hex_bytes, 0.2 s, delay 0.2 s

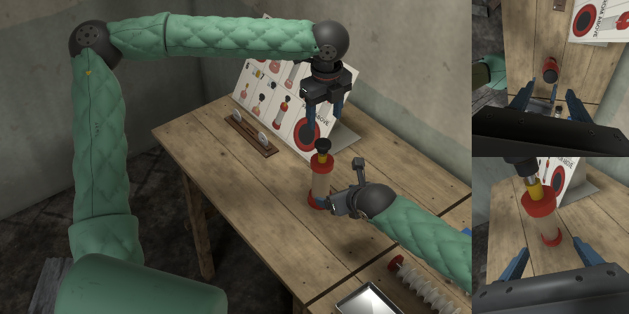R 180 1017 897, -28 64 71, 93 0 37, 86. L 150 823 968, 1 100 0, 88 0 47, 62. Base. Camera 1117, -5 69 72, 100 7 0

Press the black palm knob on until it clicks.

done
